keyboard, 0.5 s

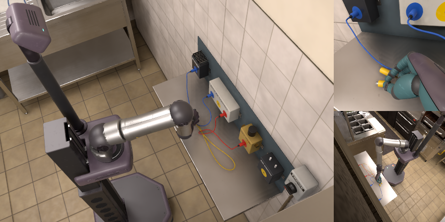R -24 1518 969, -39 70 60, 84 0 55, 0, tips 15 43 123, 16 57 125, 6 44 70, -9 40 62, -21 39 56. Base. Camera 1541, -7 84 54, 100 9 0

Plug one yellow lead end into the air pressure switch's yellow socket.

> a9 s9 thumb 1 4 -1 index 1 -5 -1 middle 0 1 -3 ring -1 2 -2 little 0 1 -3
